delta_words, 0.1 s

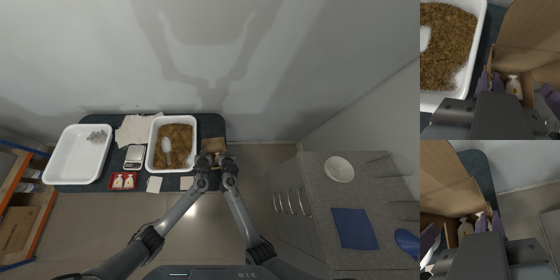R 98 851 283, 2 77 64, 100 0 -3, 14. L -43 851 282, -3 77 64, 100 0 4, 14. Base. Head 0 66. Camera 993, 0 91 41, 100 0 0

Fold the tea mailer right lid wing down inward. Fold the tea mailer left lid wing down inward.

R tipaway 0 close 14 L right 0 tipaway 0 close 14 B500500500 E501500
